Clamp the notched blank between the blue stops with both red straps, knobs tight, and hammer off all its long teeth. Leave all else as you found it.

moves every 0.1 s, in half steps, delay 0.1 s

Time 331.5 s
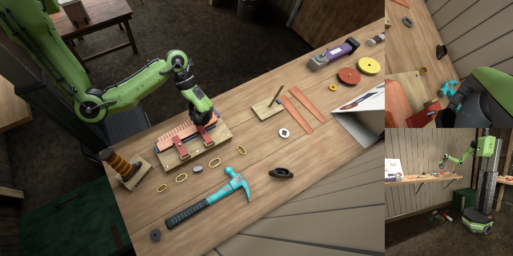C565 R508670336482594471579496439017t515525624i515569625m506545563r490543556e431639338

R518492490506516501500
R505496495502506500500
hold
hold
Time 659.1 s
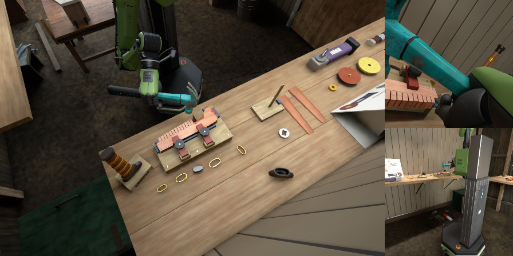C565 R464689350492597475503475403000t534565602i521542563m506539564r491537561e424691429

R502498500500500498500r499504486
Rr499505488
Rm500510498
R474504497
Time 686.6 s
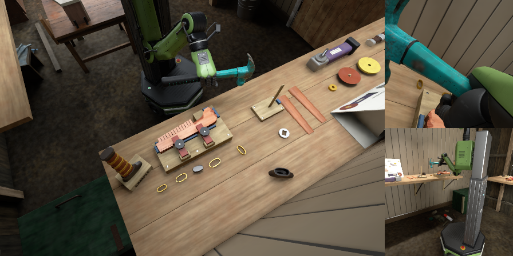C565 R516666371510598483523481405000t535565602i521541564m505539565r490538558e458675426

R508490486497482516500
R517490478498470529500
R520482468498462535500r499506493
R518482468498460537500e544464484
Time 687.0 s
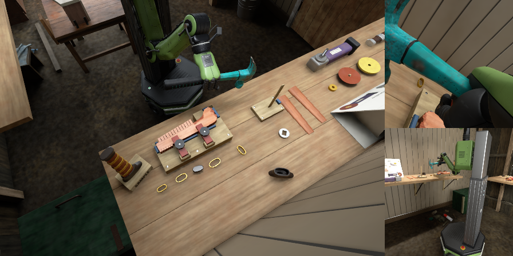C565 R517665365492598481543486411000t535565602i521541564m505539565r490538558e464670424

R516480467498458537500
R516486465500456537500i500507495
R519482462500456535500
R518486466501456534500
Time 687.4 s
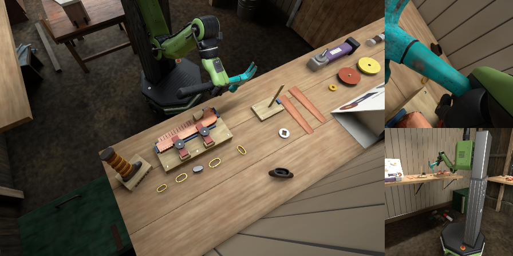C565 R517662356470592474570503428000t535565602i521541564m505539565r490537558e472663420

R517482470501454534500m500510497
R517480470503454534500
R515480469505454533500
R513482468506454531500
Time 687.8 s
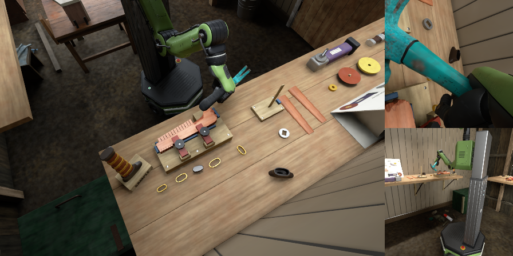C565 R518659348456582463585525454000t535565602i521541564m506539565r490537558e478654417

R510488467504452530500
R497504462500458527500
R483520458497464524500
R472528459493476517500e485502494
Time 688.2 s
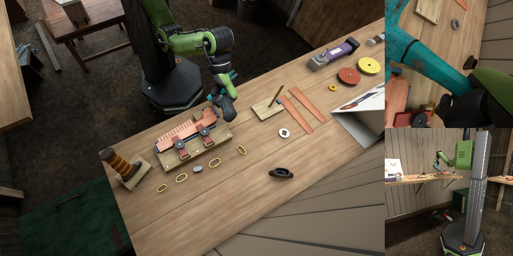C565 R515661339452570448587545479000t535565602i521541564m506539565r490537558e479649415

R473526465493486510500e480506496
R485512481495494503500e488496499
Re500494500
Ri500506494
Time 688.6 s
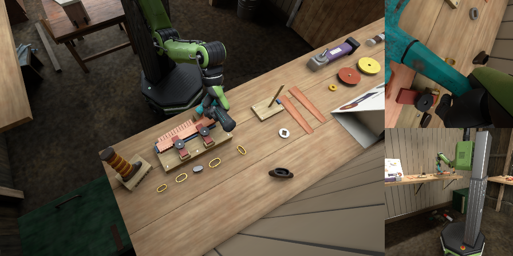C565 R511665333451564441585549482000t535565602i521541564m506539565r490537558e475652414

R507494504504498499500
R506496502506498500500
R506494502
hold
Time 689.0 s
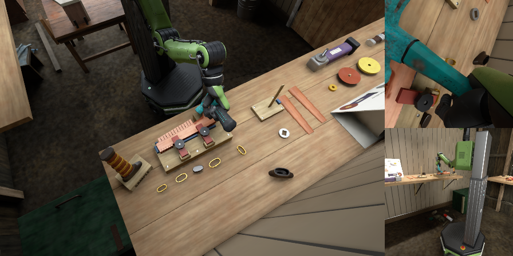C565 R511665333450564442585550483000t535565602i521541564m506539565r490537558e475651414

R510490507505500497500m499510498
R522480517510504493500
R539464532516508488500
R559440555520512483500
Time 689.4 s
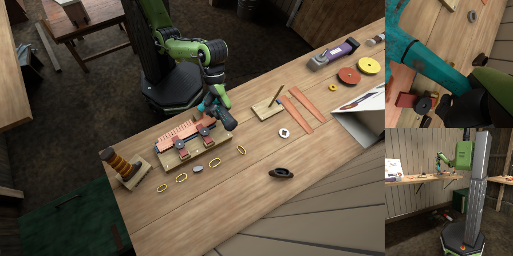C565 R513663335451567445586548482000t535565602i520541564m505539565r490537558e476650414

R571422573525514480500
R572412581526516481500
R564412579526516483500r499506494
R552428565521512485500
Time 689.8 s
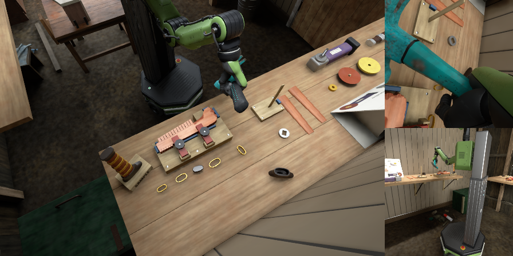C565 R527647352455581462590539479000t535565602i520541564m505539565r490538559e488639417

R537446546515508490500
R522470525r499506493
R503498497504498499500i500506493
R442586419482482518500
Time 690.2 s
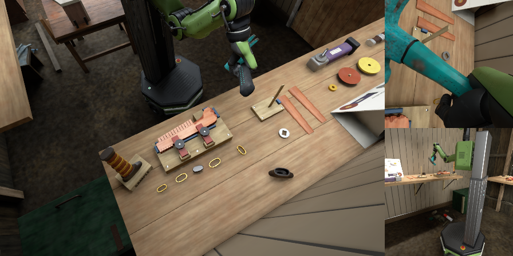C565 R530642358457584467590538478000t535565602i520541564m505539565r490538559e491635418

R377668343460464536500
R322684317447454553500
R302646330443452558500m500510497
R388562413467472534500
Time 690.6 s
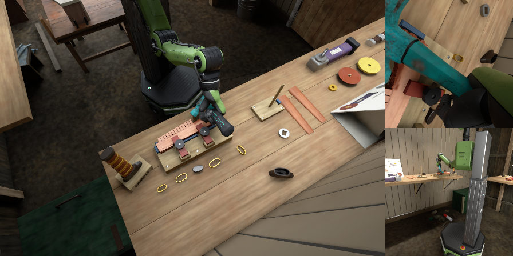C565 R503670327449556435581556484000t535565602i520542563m505539565r490538562e473653414

R535474523507502490500
R657402604537526452500
R639386594533524459500i501507496r500506492
R561406547
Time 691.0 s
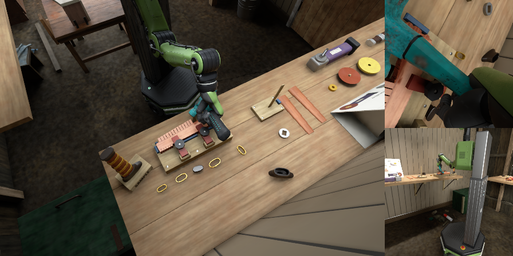C565 R513663335451565443585551485000t534565602i521541563m506539564r490537559e477650414

R504446507506502493500
R495478494r500506492
hold
hold
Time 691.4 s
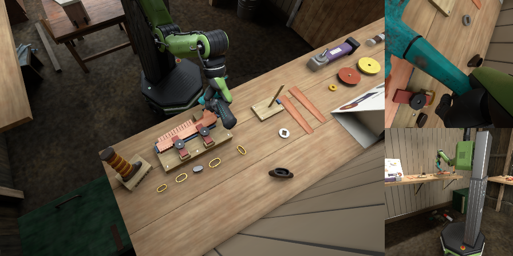C565 R512657335451567444586549484000t534565602i521542563m506539564r490537559e478646413

hold
hold
R515486513509502492500
R535474531514506489500
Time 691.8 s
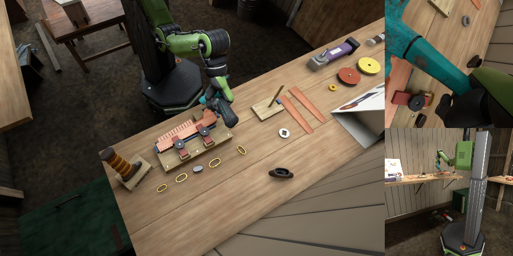C565 R513657336452568445586548484000t534565602i521542563m506539564r490537559e479646413

R555458554519512485500
R564442567522516481500i500506495
R566438575525516480500r499506491
R562440572523514484500m499510498
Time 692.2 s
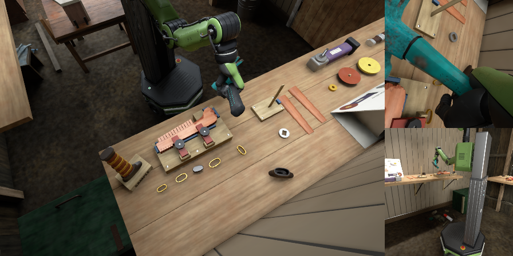C565 R524648349455579458589540481000t534565602i521542563m506539564r490537559e487641415

R552450557520512487500
R538460542515508490500
R522474523510504495500
hold
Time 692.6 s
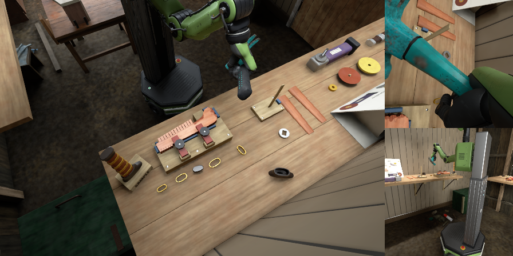C565 R531641358458585468590537478000t534565602i521542563m505539564r490537559e492635418

R510492503505500497500r499506492
hold
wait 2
R512490503
R515490504
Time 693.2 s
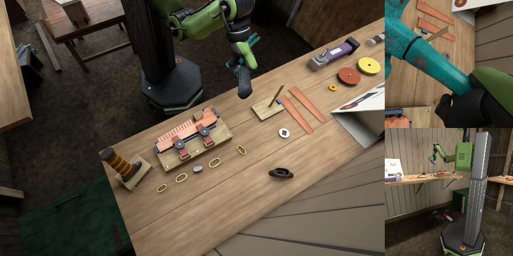C565 R530641358458585468590537478000t534565602i521542563m505539564r490537559e492635418

R515488504
hold
Rr500506492
hold
